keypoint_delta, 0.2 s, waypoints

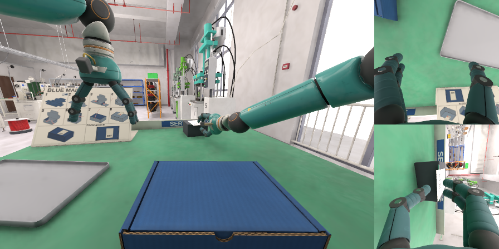R 74 157 614, -43 26 86, -8 -97 25, 24, tips 0 -21 145, 12 20 146, -12 20 146. L -220 63 331, -7 100 -1, -99 -7 -15, 126, tips 0 75 146, 12 -74 146, -12 -74 147. Base. Head -9 14. Camera 237, 0 24 97, 100 0 0

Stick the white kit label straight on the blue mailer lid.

R496505516502502501502494503t500500500i500500500m500500500 L501500500t500499499i500500500m500500500 B500500500
